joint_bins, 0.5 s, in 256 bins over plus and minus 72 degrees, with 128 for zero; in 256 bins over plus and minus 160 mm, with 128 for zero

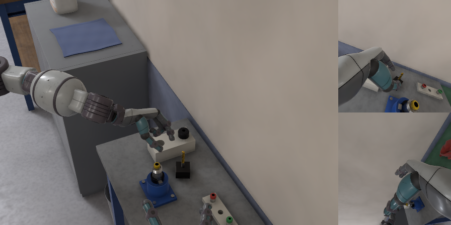R joints 72 60 -12 128 75 -41 123, 691 -182 363, 23 96 17, 92 -16 -35, 119, tips 21 -14 152, 30 130 154, 6 130 155. L joints 124 68 -86 120 47 -52 116, 803 234 144, 40 -62 -67, -84 -55 1, 25, tips 22 -27 153, 22 -90 155, 9 -55 92. Torso joints 294. Base. Camera 491 -685 1123, 25 71 -66, 94 -34 0

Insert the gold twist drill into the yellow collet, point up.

128 128 128 128 128 128 128 255 128 128 128 128 128 128 128 128 128 120 126 128 123 118 138 133 53 128 128 128 128 128 128 128 128 128 128 128 128 128
